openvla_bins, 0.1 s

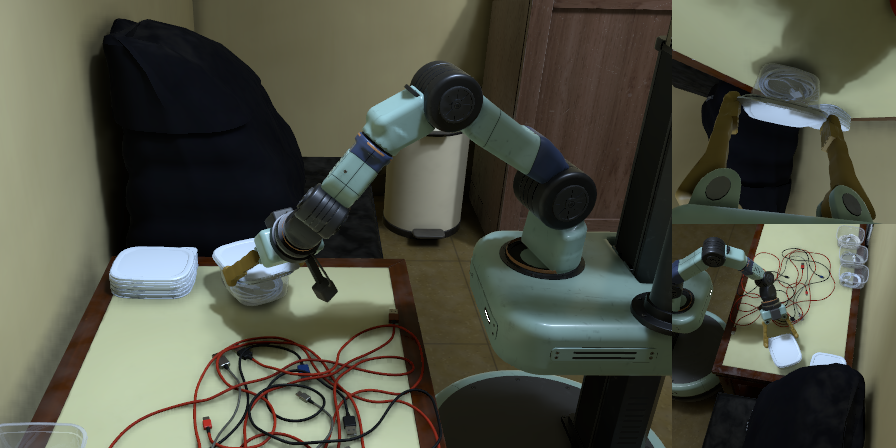R -106 62 1094, -40 35 85, -84 22 -49, 98. Camera 627, 3 -89 -46

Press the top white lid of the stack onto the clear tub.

128 128 128 128 128 128 230
